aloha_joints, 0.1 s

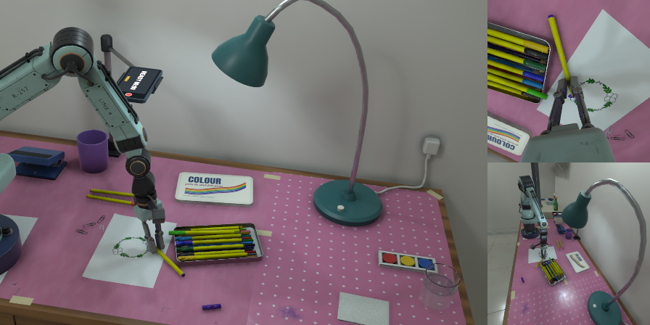R joints -8 47 15 117 18 7 55, 354 89 20, 18 -6 -98, -66 -75 -7, 7. Camera 615 -853 879, -8 83 -55, 99 14 7
[-0.140, 0.827, 0.259, 2.050, 0.307, 0.116, 0.965, 0.08]

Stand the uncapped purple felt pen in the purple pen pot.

[-0.123, 0.726, 0.290, 2.104, 0.277, 0.145, 0.991, 0.00]
